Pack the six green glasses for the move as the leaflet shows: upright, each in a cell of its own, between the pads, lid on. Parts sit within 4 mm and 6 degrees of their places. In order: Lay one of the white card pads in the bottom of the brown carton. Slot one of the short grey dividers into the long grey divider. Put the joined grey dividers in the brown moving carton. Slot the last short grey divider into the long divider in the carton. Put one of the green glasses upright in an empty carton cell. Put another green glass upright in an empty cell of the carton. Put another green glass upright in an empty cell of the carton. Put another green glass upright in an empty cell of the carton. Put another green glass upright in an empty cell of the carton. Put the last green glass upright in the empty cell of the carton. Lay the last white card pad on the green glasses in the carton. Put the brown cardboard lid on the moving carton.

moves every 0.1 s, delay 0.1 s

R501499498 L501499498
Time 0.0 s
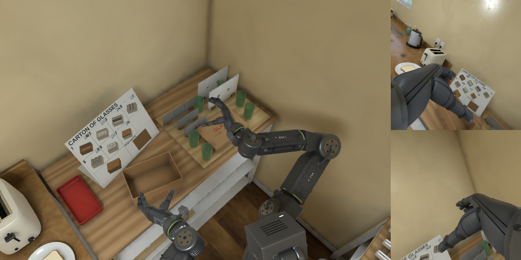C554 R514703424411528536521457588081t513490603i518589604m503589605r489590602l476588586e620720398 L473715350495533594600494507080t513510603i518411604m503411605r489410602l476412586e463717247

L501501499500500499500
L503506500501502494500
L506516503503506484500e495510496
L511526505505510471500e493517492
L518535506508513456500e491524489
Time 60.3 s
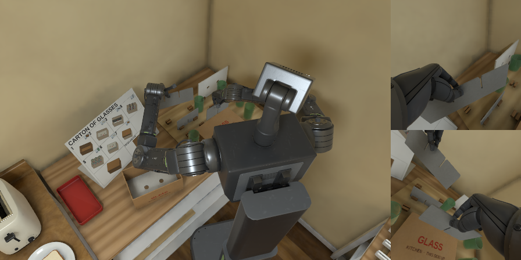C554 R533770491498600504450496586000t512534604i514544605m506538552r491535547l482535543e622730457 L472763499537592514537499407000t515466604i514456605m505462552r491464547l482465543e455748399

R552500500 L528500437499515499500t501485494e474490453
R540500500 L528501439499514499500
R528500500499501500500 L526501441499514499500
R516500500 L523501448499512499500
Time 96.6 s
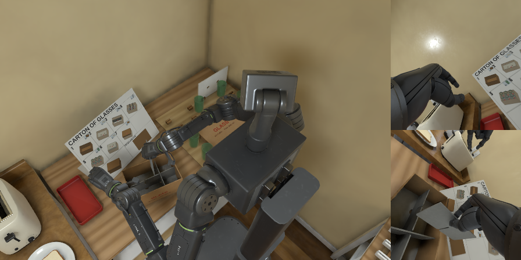C554 R453777417490597524401493487000t512534604i514544606m506538553r492535547l482535543e540736457 L408753387443570543557571458009t513476604i513445605m506463562r491466556l482467550e488757299

R487499465499487500500
R492499476499491500500t505518492r499501499
R497499487499495501500
hold
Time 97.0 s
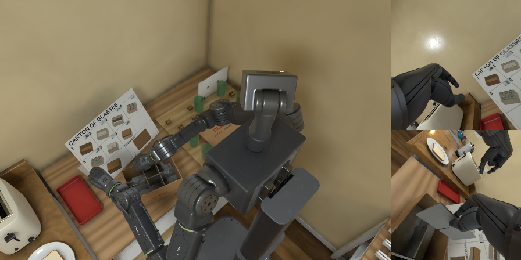C554 R447777404487597522405494470000t512534604i514544606m506538553r492536547l482535543e533735450 L408753387443570543557571458009t513476604i513445605m506463562r491466556l482467550e488757299

hold
R501499500
hold
hold
R502501499500500501500
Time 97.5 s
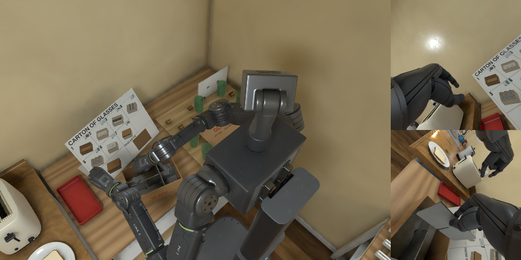C554 R446777403485597521405493468000t513535604i514544606m506538553r491536547l482535543e532735449 L408753387443570543557571458009t513476604i513445605m506463562r491466556l482467550e488757299

R503504499500500503500
R504508500501500504500
R505511500501500505500
R505513500501500505500
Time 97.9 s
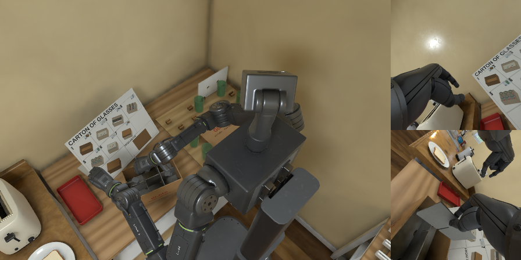C554 R447779402482596522406490468000t513535604i514544606m506538553r491536547l482535543e533736449 L408753387443570543557571458009t513476604i513445605m506463562r491466556l482467550e488757299

R504514500
R503514500e504505499
R502514500500500501500e502503498
R501514500
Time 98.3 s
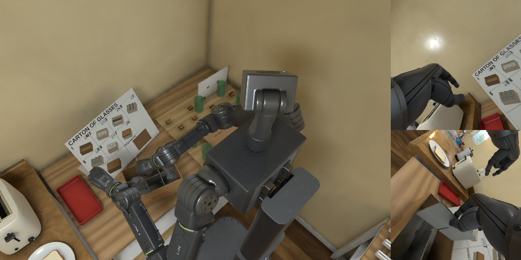C554 R447783402479595523406487468000t513535604i514544606m506538553r491536547l482535543e536739449 L408753387443570543557571458009t513476604i513445605m506463562r491466556l482467550e488757299

R502514500
R502515500
R502516500
R501519500
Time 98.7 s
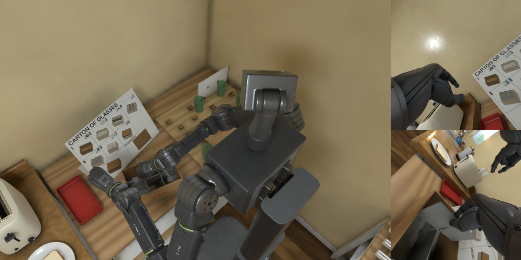C554 R447789403479595522406487468000t513535604i514544606m506538553r491536547l482535543e537741448 L408753387443570543557571458009t513476604i513445605m506463562r491466556l482467550e488757299

R501522500e505513490
R501525500e508518487
R502527500e508517486
R502527500
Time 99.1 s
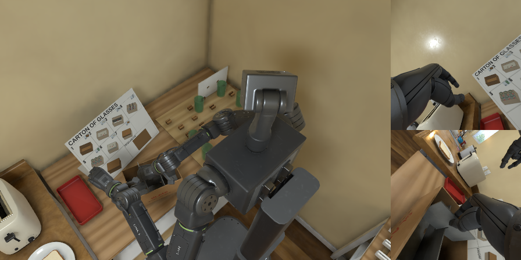C554 R447797403479595522406487468000t513535604i514544606m506538553r491536547l482535543e538745445 L408753387443571543557571458009t513476604i513445605m506463562r491466556l482467550e488757299

R502526500
R502522499
R502517499
R502511500
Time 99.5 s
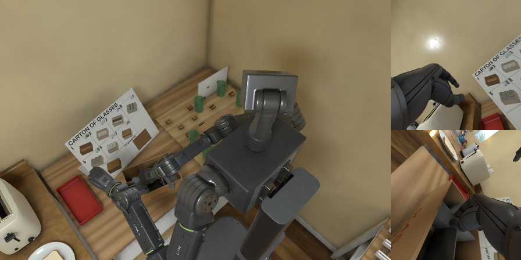C554 R447805402479595522406487468000t513535604i514544606m506538553r491536547l482535543e540749441 L408753387443570543557571458009t513476604i513445605m506463562r491466556l482467550e488757299

R501507500
hold
hold
hold
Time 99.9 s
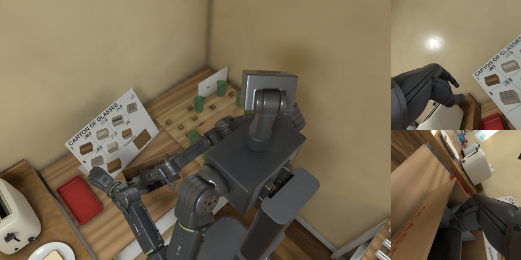C554 R447808402479595522406487468000t513535604i514544606m506538553r491536547l482535543e540750439 L408753387443570543557571458009t513476604i513445605m506463562r491466556l482467550e488757299

Rt503513495i503486494
Rt501504499i501495499
Rt500499500i499500500
Rt500498500i499501500
Rt500498500i499501499
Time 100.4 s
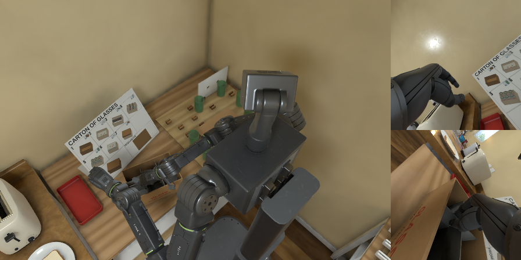C554 R447808402479595522406486468000t513534605i514546606m506538553r491536547l482535543e540750439 L408753387443570543557571458009t513476604i513445605m506463562r491466556l482467550e488757299

Rt501498500i500503500
Rt501496499i499508499m500500501r500499501l500500501
Rt500492499i498513498m500499505l500499503
Rt500493500i499511498m500500505r500498505
